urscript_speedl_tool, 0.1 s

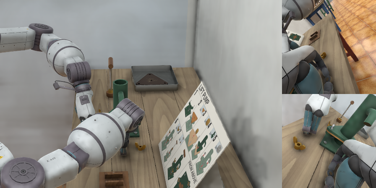R -57 945 1510, 1 100 5, -5 -4 100, 7, tips 24 37 133, 26 76 135, 9 54 90. L -201 945 1622, 11 99 0, -31 4 95, 7, tips 24 -38 132, 27 -76 134, 8 -54 91. Base. Camera 944, 0 43 90, 100 -1 0

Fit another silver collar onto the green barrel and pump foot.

speedl(in_tool([0.000, 0.000, 0.000, 0.00, 0.00, 0.00]), a=5) # right
rq_move(255) # right
set_thumb([0.000, 0.000, 0.000]) # right
set_index([0.000, 0.000, 0.000]) # right
set_middle([0.000, 0.000, -0.019]) # right
speedl(in_tool([0.000, 0.000, 0.000, 0.00, 0.00, 0.00]), a=5) # left
rq_move(249) # left
set_thumb([0.000, -0.010, -0.006]) # left
set_index([0.000, 0.000, 0.000]) # left
set_middle([0.000, -0.009, -0.024]) # left
set_base([0.000, 0.000, 0.00])
